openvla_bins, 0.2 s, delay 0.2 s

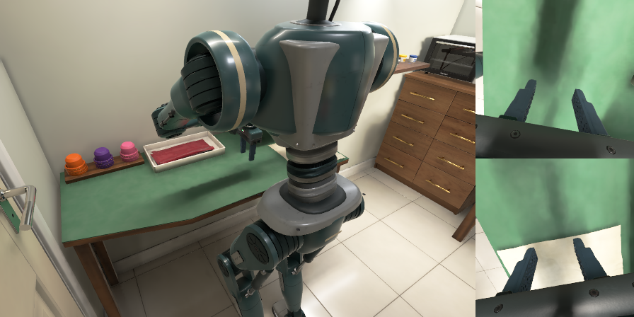R 195 -64 1107, -2 84 54, -49 -48 73, 52. L 38 -19 1027, -4 83 55, -50 -49 71, 52. Base. Camera 1374, 2 -83 -55

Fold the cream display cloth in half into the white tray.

128 128 128 128 128 128 121 128 128 128 128 128 128 120 127 107 128
